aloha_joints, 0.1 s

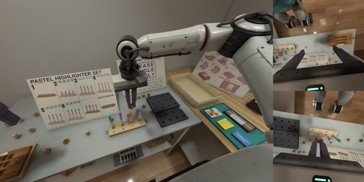R joints 111 29 -104 103 -72 83 -108, 425 -97 967, -1 0 -100, 2 100 0, 12. L joints 125 64 -96 109 -67 109 -132, 380 315 1093, 0 0 -100, 0 100 0, 128. Torso joints 337. Base. Head -19 42. Camera 149 -27 1313, 70 -24 -67, -33 -95 0
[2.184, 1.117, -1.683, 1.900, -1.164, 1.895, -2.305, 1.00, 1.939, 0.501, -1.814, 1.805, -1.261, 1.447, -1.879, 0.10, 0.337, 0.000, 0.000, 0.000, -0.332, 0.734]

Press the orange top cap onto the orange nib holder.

[2.185, 1.117, -1.683, 1.900, -1.164, 1.895, -2.305, 1.00, 1.917, 0.485, -1.820, 1.803, -1.283, 1.422, -1.866, 0.00, 0.337, 0.000, 0.000, 0.000, -0.329, 0.733]
